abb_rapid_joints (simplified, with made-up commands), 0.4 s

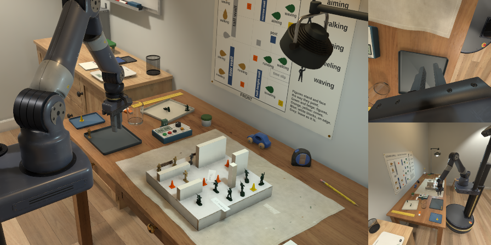R joints -34 51 95 -1 35 99, 416 238 107, 0 -2 -100, -90 -43 1, 21. Torso joints 566. Base. Camera -243 -1059 861, 54 71 -45, 80 -60 2
MoveAbsJ [-34.1,50.8,94.5,-1.3,35.4,99.5], v10, fine, tool0;
g_MoveTo 21.0;
Set_torso [565.9];
Set_base [0.0,0.0,0.0];

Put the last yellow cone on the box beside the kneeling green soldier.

MoveAbsJ [-44.9,56.8,79.8,-0.4,43.7,99.1], v300, fine, tool0;
g_MoveTo 22.9;
Set_base [-0.1,0.0,0.0];
